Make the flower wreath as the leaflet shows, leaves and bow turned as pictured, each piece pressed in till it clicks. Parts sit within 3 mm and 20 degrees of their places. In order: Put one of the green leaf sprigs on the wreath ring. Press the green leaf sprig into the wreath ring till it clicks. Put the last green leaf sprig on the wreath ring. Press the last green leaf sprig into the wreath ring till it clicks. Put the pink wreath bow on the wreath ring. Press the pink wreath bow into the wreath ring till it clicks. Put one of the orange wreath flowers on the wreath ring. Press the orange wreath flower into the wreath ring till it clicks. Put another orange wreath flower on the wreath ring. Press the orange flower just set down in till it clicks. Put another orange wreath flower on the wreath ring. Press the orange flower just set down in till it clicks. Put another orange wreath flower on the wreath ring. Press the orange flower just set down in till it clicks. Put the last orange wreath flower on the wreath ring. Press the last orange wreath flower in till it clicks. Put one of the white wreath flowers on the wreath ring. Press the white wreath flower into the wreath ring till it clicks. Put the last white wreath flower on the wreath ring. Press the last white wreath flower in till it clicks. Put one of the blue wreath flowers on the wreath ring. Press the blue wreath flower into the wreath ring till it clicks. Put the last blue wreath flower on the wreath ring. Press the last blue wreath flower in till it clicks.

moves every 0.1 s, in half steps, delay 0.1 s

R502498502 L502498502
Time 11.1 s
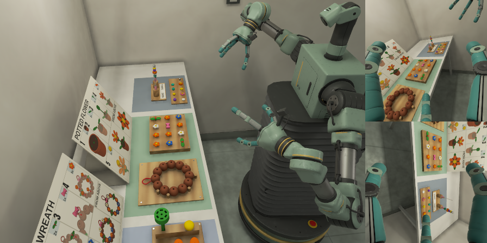C539 R549640538444573461418460542142t500418647i571541647m429541647e588621627 L551643428447507585582478553142t500582647i571459647m429459647e626694373

B502503501
B506510502
B513519503
B519528505
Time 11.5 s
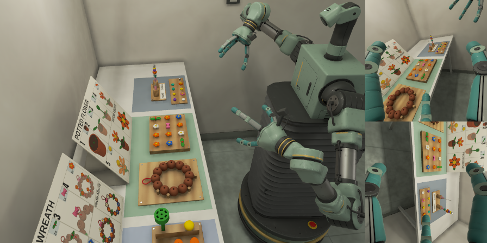C539 R548640536444573460418461542142t500418647i571541647m429541647e587621625 L550643426447507585582478553142t500582647i571459647m429459647e625694371

B524537508
L500500492 B529544509
B533550510
R504496498 B535554510
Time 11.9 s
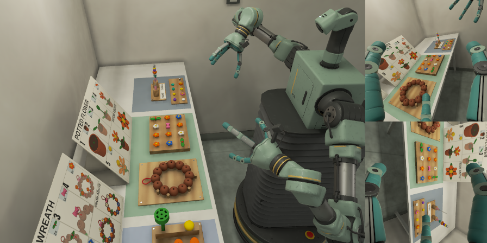C539 R535640516446573459417461540142t500418647i571541647m429541647e574621608 L540643406445507583580477555142t500582647i571459647m429459647e618694356

B536556511
B537556511
B536554511
B533551510
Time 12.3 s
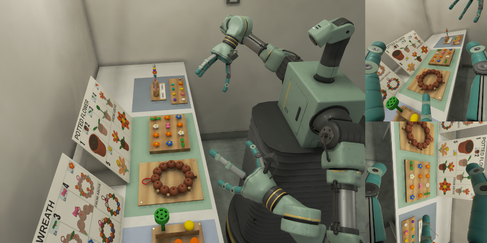C539 R520640488447573457416461537142t500418647i571541647m429541647e556621582 L528643378442507582579477557142t500582647i571459647m429459647e607694331

B530546509
B526539508
B521532507
B515523505
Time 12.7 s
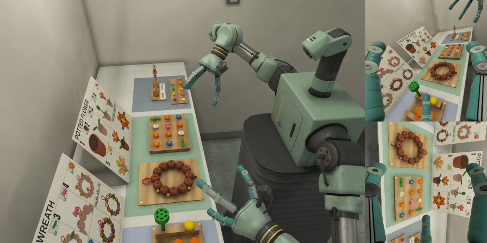C539 R507640463448573456415460534142t500418647i571541647m429541647e539621556 L519644353440507580577477560142t500582647i571459647m429459647e598694306

B509513502
hold
hold
hold
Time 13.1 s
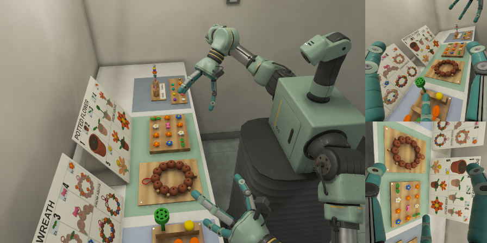C539 R505640460448573456415461534142t500418647i571541647m429541647e537621552 L517643350440507580577477560142t500582647i571459647m429459647e597694302

hold
hold
hold
hold
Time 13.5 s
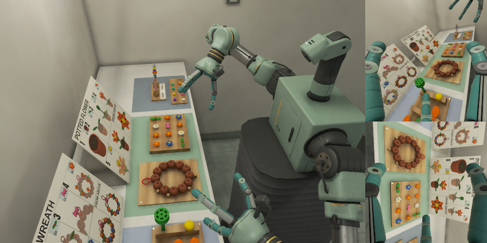C539 R505640460448573456415461534142t500418647i571541647m429541647e537621552 L517643350440507580577477560142t500582647i571459647m429459647e597694302

hold
R490502517510488503500t500502500i498499500m502499500
R476506531521476509500t500511500i491495500m509495500
R466510540527468512500t500512500i490494500m510494500
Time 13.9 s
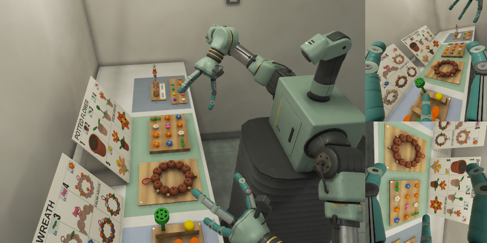C539 R503640462450575457414457526139t500422647i567539647m433539647e537622553 L518643350440507580577477560142t500582647i571459647m429459647e597694302

R466512542529466512500t500510499i491495499m509495499
R466514544529466510500t500507499i491495499m509495499
R464516543529466508500t500506500i490494500m510494500
R463520545527466506500t500505500i489494500m511494500
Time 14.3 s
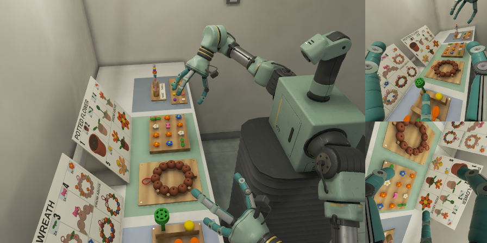C539 R497643469453579460414449501114t500434646i556532646m444532646e538626555 L517643350440507580577477560142t500582647i571459647m429459647e597694302

R462524545527466506500t500506500i489494500m511494500
R461528547527466506500t500507500i490494500m510494500
R459532549528464504500t500508500i490494500m510494500
R459534549528464502500t500509500i490494500m510494500
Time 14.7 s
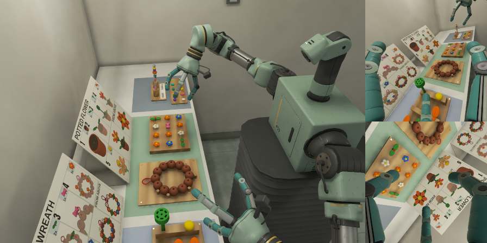C539 R490648478459584464419449473090t500442646i543525647m457525647e538631556 L517643350440507580577477560142t500582647i571459647m429459647e597694302

R459538549526464502500t500509500i490494500m510494500
R459540549526464502500t500509500i490494500m510494500
R459542549526462502500t500512500i490494500m510494500
R459544549526462500500t500512500i490494500m510494500
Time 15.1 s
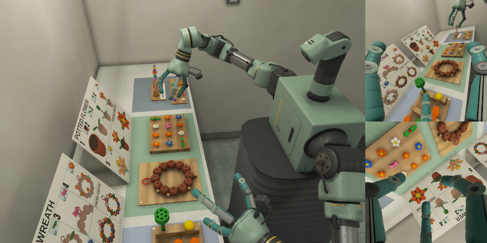C539 R482656487467589470429455446064t500453646i531518647m469518647e538635556 L517643350440507580577477560142t500582647i571459647m429459647e597694302

R459546547524462499500t500512500i496498500m504497500
R460550545523462497500t500512500i495497500m504497500 L502498500
R462550543523462497500i499500500m501500500
R464552543523462495500t500502499i493496498m507497498e477532477
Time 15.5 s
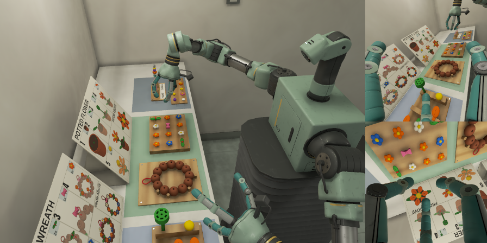C539 R474666496475594477445467424042t500469647i524514647m476514647e535640554 L517643350440507580577477560142t500582647i571459647m429459647e597694302

R466552542523460495500t500502500i499499500m502499500
R467554538521460493500t500503499i497498499m503498499
R467556536519460493500t500507498i494496497m506496497
R471556534519460493500t500499500i500500501m500500501
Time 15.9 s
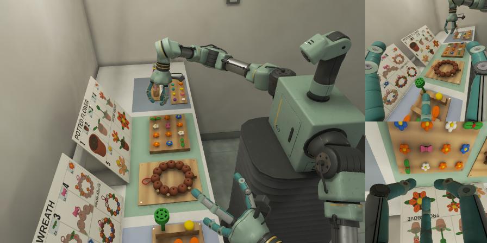C539 R466678505486598486469482407031t500474645i520511645m480511645e530646549 L517643350440507580577477560142t500582647i571459647m429459647e597694302

R473558533517460492500t500502500i496498499m504498499
R474558531517460490500t500500502i504503502m496503502
R476558527516462488500t500501500i499500499m501499499
R479554523516462488500t500500501i504502501m496502501
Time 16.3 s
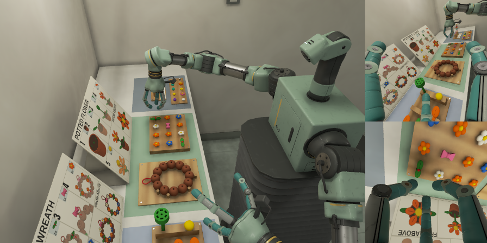C539 R462688511494600493491492401031t500474646i519511646m481511646e527650545 L517643350440507580577477560142t500582647i571459647m429459647e597694302

R483548522514466490500
R490530515509478495500
hold
hold
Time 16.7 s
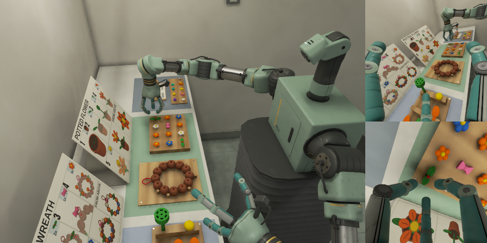C539 R459696514501600499509499400034t500474647i522512646m478512646e522654539 L517643350440507580577477560142t500582647i571459647m429459647e597694302

R502496500
hold
hold
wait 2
R504494499
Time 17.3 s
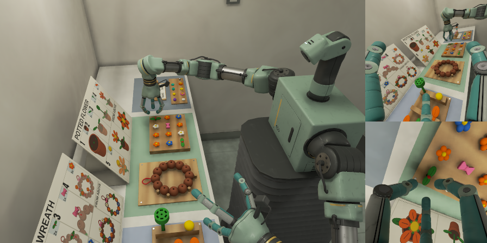C539 R459696514500600500509500400035t500474647i522513646m478513646e522655539 L517643350440507580577477560142t500582647i571459647m429459647e597694302

hold
hold
hold
R510522497502498500500
R517544494
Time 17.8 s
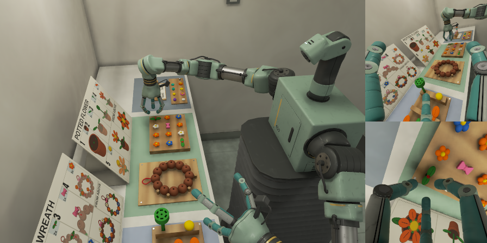C539 R459696514500600500509500400035t500474647i522513646m478513646e523655539 L517643350440507580577477560142t500582647i571459647m429459647e597694302

R517556496500498500500
R510548499
R504538501
R502528500
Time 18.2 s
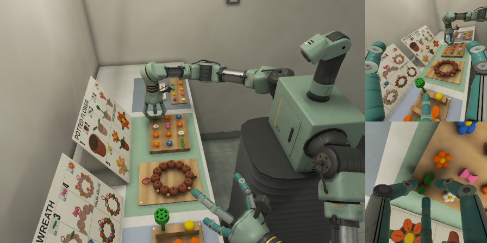C539 R461705513500600500511500401035t500474647i522513646m478513646e525660540 L517643350440507580577477560142t500582647i571459647m429459647e597694302

R502514500
hold
hold
hold
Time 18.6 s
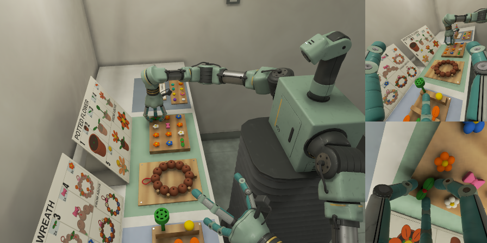C539 R461708513500600500511500401034t500475647i522512646m478513646e525662540 L517643350440507580577477560142t500582647i571459647m429459647e597694302

Rt500505500i496498500m504498500
hold
Rt500505500
Rt500505500i501500500m499500500
Rt500505500
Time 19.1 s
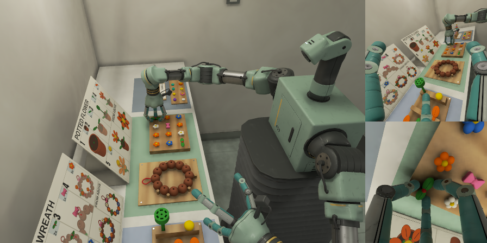C539 R461708513500600500511500401028t500479647i520511646m481511646e525662540 L517643350440507580577477560142t500582647i571459647m429459647e597694302

Rt500505500
R502504500t500505500
Rt500505500
Rt500506500
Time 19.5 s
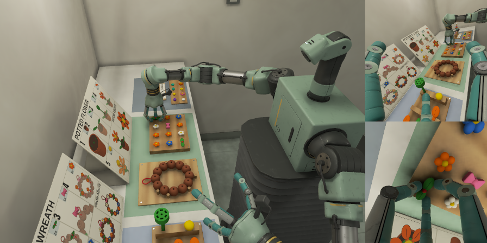C539 R461708513500600501511501401027t500484647i521512646m479512646e525662540 L517643350440507580577477560142t500582647i571459647m429459647e597694302

Rt500506500
Rt500502498i497498499m503498499
Rt500505497i493496497m507496497
Ri492495497m508495497
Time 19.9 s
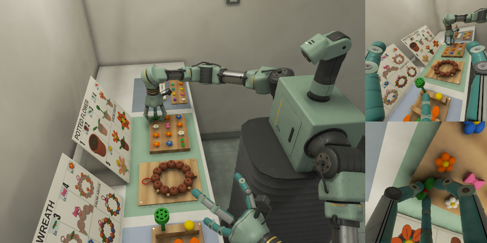C539 R461708514500600501511501401025t500486647i521512646m480512646e525662540 L517643350440507580577477560142t500582647i571459647m429459647e597694302

Rt500506497
R502500498m503497499
R502492498i495495498m501497500
R502484498i496494498
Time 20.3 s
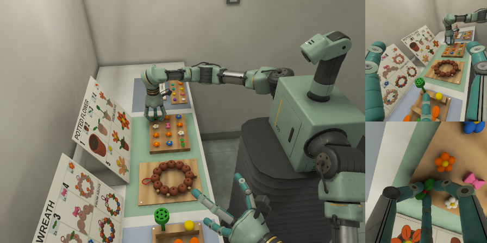C539 R461708513500600501511501401020t500486646i518512646m484511645e525662540 L517643350440507580577477560142t500582647i571459647m429459647e597694302

R502474500
R504462501
R504450501e491480495
R505442493500502500500e487472492
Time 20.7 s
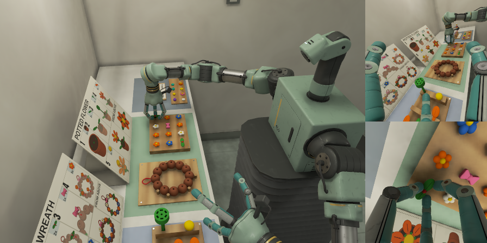C539 R461703513500600500511500401019t500487646i518511646m484510646e525660540 L517643350440507580577477560142t500582647i571459647m429459647e597694302

R507442477500508500500
R511452461502520498500t500506498i496494498m501497499
R515470452502532498500
R518488442503538496500
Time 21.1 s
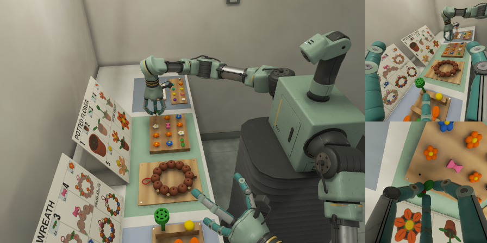C539 R462694508501600501502501400019t500487646i518511646m484510645e523654540 L517643350440507580577477560142t500582647i571459647m429459647e597694302

R521496438503540496500
R521498432503540496500
R521496432502542498500
R522496430502542498500
